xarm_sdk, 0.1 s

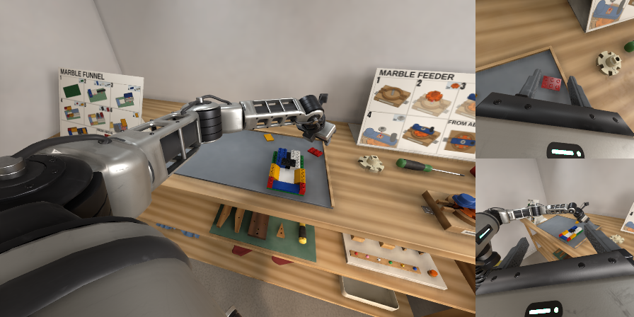R 370 -212 1134, 18 98 -10, 98 -18 1, 110. L 704 204 876, 67 -8 -74, -12 -99 0, 53. Base. Head 43 40. Camera 102 58 1237, 56 52 -64, 68 -74 0
right.set_servo_cartesian([370.4, -211.8, 1133.8, 172.1, -84.4, 87.6])
right.set_gripper_position(850)
left.set_servo_cartesian([704.0, 204.0, 876.2, -180.0, -42.6, -6.9])
left.set_gripper_position(409)
base.move(0.0, 0.0, 0.0)
head.move(42.6, 40.2)

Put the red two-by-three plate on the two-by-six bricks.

right.set_servo_cartesian([370.3, -212.1, 1133.7, 172.0, -84.5, 87.7])
left.set_servo_cartesian([707.4, 203.2, 869.2, -179.4, -42.9, -8.2])
base.move(0.0, -0.1, 0.0)
head.move(42.5, 40.1)
